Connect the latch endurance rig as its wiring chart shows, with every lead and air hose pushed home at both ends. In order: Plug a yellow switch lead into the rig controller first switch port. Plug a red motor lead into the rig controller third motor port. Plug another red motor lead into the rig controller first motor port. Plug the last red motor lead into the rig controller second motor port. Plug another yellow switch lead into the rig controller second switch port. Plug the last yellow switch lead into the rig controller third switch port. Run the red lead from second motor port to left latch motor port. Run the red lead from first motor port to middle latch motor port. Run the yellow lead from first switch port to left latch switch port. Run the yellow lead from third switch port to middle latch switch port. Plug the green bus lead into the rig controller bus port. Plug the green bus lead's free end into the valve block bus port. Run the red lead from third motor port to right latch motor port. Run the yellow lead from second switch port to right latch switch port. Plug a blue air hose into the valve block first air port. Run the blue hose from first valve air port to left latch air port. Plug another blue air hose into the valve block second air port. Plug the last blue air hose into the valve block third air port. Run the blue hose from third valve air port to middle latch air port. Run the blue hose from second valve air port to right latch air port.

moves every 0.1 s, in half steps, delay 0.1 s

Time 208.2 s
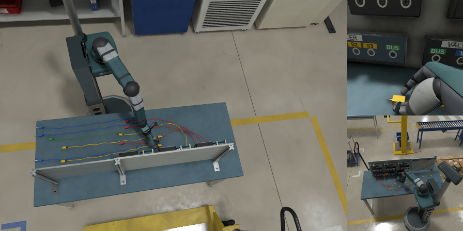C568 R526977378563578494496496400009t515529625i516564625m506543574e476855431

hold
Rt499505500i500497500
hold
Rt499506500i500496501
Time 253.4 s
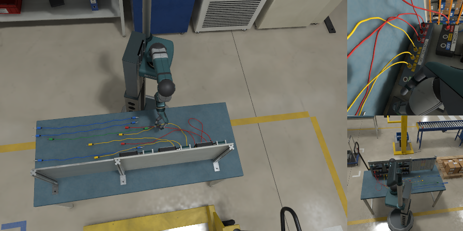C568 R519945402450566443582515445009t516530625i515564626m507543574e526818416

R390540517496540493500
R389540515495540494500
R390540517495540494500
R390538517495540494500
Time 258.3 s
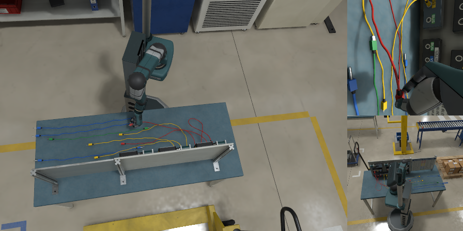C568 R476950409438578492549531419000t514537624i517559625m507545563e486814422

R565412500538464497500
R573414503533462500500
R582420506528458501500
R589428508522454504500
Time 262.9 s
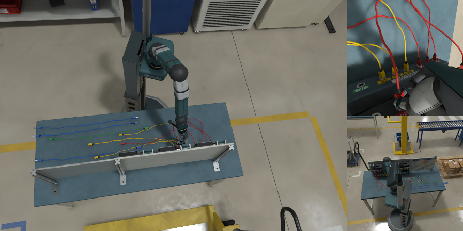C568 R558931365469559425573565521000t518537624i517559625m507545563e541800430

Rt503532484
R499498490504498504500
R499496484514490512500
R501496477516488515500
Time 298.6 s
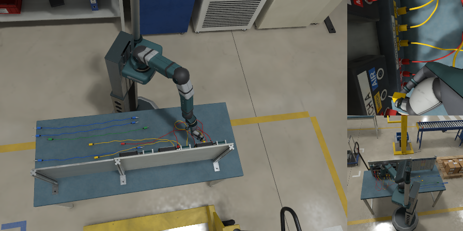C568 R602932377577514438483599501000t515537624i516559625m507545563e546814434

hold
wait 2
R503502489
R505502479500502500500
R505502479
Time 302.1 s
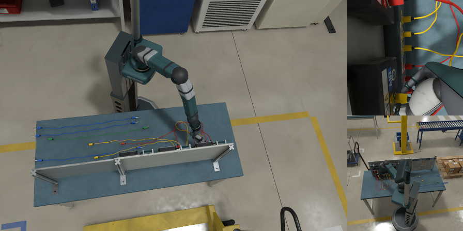C568 R602931370573533440468594513012t514527624i515566626m506543572e544811433

R497498503
R479490519
R457480536499498501500i500498500
R436468545494492505500t501505499i501495499
R423462543488486508500t501500500i500499500
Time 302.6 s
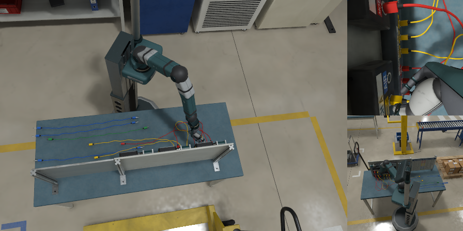C568 R598929374573533441468594513012t514527624i515566626m507544574e542807434

R408462530482478513500t501505499i501495499
R397466518475472520500t500498500i499501500
R389476504471470524500t500503500i500496499
R387486492468470527500t501507499i501492498m500500497
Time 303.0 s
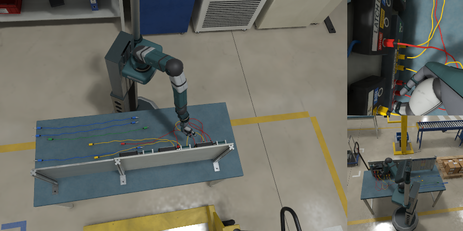C568 R580921382578534448458591495007t515531624i516562625m507544574e533795436

R387494484469470531500t501512497i502488496
R388498481470472533500t499498501i499505501m500500501
R386502480470474536500
R385506481472474537500t499492502
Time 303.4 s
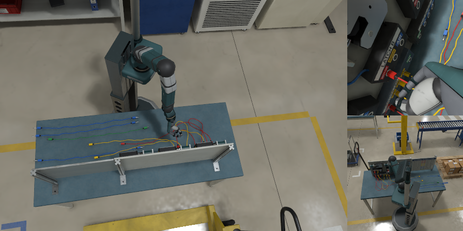C568 R556920380581541458444576466000t516538622i517554623m507544572e522792431

R386512482474476540500
R387516487476476541500
R387522490477478543500
R387526492480480543500
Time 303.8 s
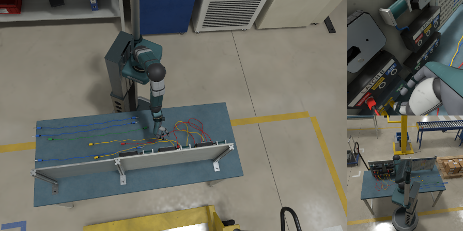C568 R533922377575556463435549442008t515530624i515563625m507544574e509794424

R390530495484480545500
R390532495485480546500
R391532497487482548500
R390532498491482549500
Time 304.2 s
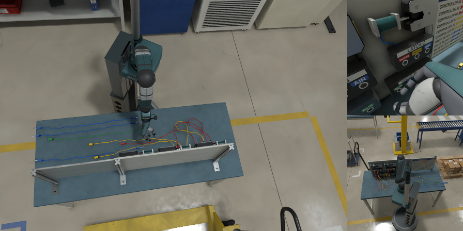C568 R509929376559573465434519428009t515530624i515564625m507544574e496799418

R392532498492482551500
R394532497495482551500
R394534497498482551500
R395534498501482551500
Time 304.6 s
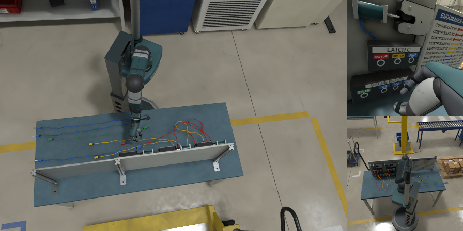C568 R486936376534588467443492418009t515530624i515564625m507544574e482806414

R398532499501482551500
R398532499504482551500
R401532499506482551500
R401534499508482550500
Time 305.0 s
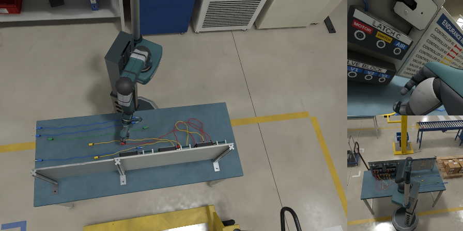C568 R464944376504596471461475412009t515530624i515564625m507544574e469813412

R401534499511482550500
R402532497511482550500
R404532499512482549500
R405534500515482549500
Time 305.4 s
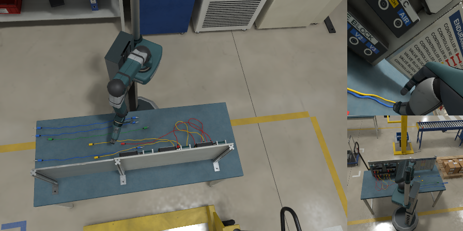C568 R443951375473593476483471406009t515530624i515564625m507544574e457821413

R407534499515482549500
R407534499518482549500
R407534499519484548500
R408534500519484548500
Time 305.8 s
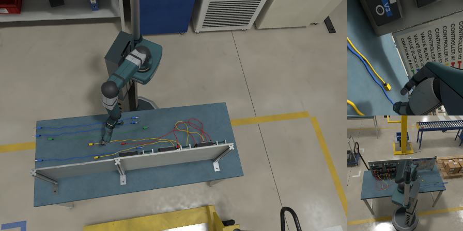C568 R422958375444581481505480402009t515530624i515564625m507544574e448831415

R415532499518486543500
R429526500517488536500
R457516501512492522500
R484504501
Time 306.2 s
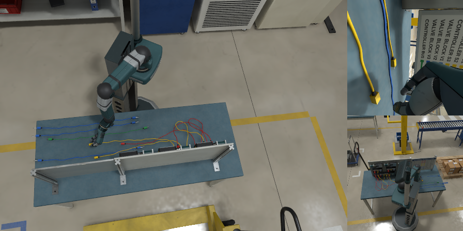C568 R403964375424562484519498402009t515530624i515564625m507544574e441841418

hold
hold
R501522501
R503544503
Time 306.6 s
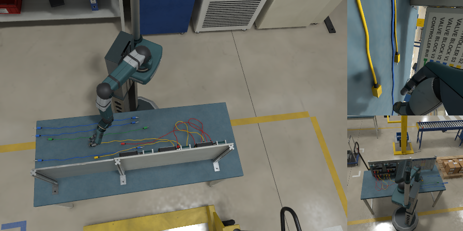C568 R401964375422560484520500402009t515530624i515564625m507544574e440842419

R503552503
R501546501
R501536501
R503528500
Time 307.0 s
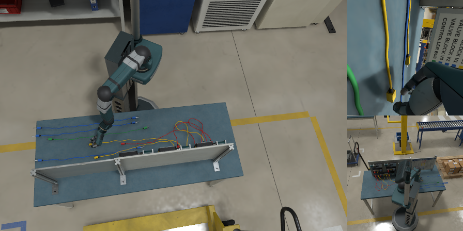C568 R402974375422560484520500402009t515530624i515564625m507544574e440851419

R503516500
hold
hold
Rt500505500i500496500
hold
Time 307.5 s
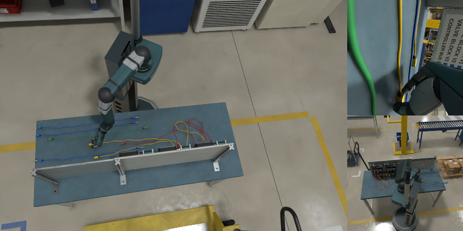C568 R402978375422560484520500402009t515530624i515564625m507544574e440855419

Rt500505500i500495500
Rt500505500i500495500
Rt501505498i501494498
Rt502516494i503485494m500500497
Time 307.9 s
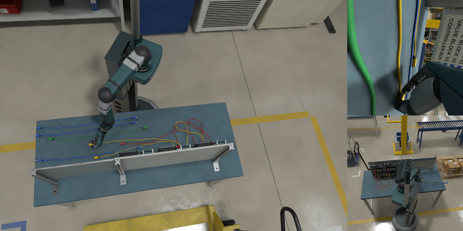C568 R402978375422560484520500402003t515534625i515560626m507544574e440855419

Rt503525489i505476488
Rt503527488i505475488m500500497
R500496500t503527488i505475488m500500497
R500480500m500500497
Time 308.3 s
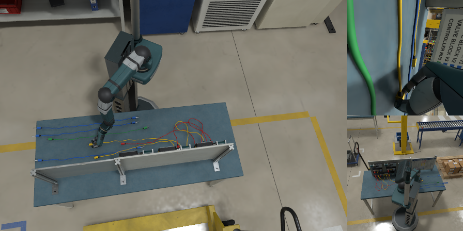C568 R402978375422560484520500402000t515536624i516558625m507544571e440855419

R500460500m500500497
R500448500m500500497
R499448501
R499468501m500500497
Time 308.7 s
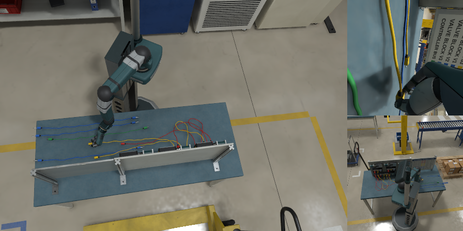C568 R402971375422560484520500402000t515536624i516558625m507544568e440848418

R499488501
Rm500500497
hold
hold
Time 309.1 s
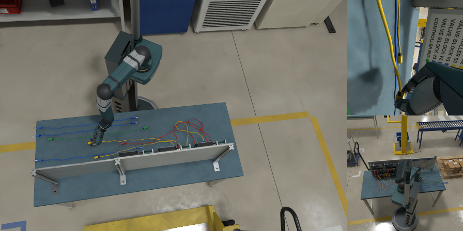C568 R402967375422560484520500402000t515536624i516558625m507544564e440844419

R517470506501498499500t504530486i506471485m500501499
R535438511506494497500t504532484i506469483
R547414516512492495500
R554404518514492492500t504533484
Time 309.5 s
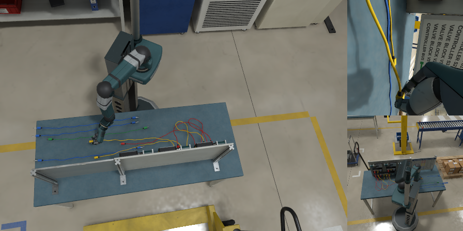C568 R407958377423562484522503403000t515536624i516558625m507545563e441836418

R556398516517492489500t505532484i506468483
R556398516522490488500
R560404515527488486500
R566410518532488484500
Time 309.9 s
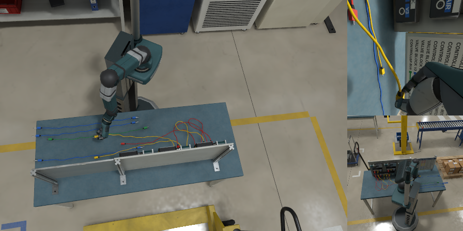C568 R419938381429569488530514406000t515536624i516558625m507545563e450810422

R574418522533486483500
R580428525535484484500
R584438529533482486500
R588446531532482487500
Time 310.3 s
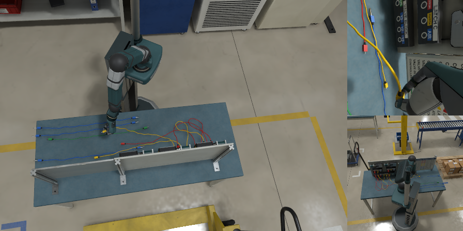C568 R435922386438578498542531415000t515536624i516558625m507545563e463788433

R595454535530480489500
R602460537529476490500
R609466533524474494500
R612472525517470495500
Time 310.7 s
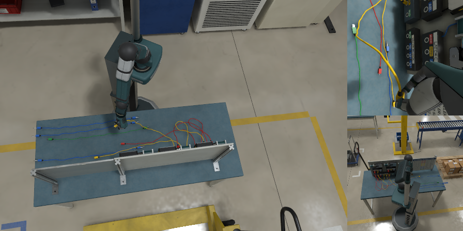C568 R455913393443582504557544431000t515536624i516558625m507545563e475776442

R613478505500468500500
R611482482483468502500
R609484465469468502500
R608488461465470500500
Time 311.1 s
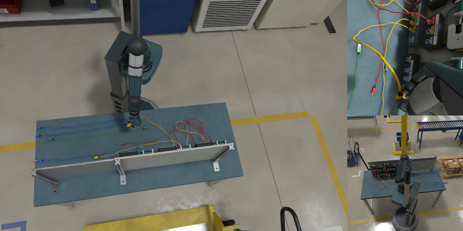C568 R477908392443581488571542444000t515536624i516558625m507545563e485772448

R610490481477468499500
R614492509494466500500
R618494530507466502500
R617496542514466503500
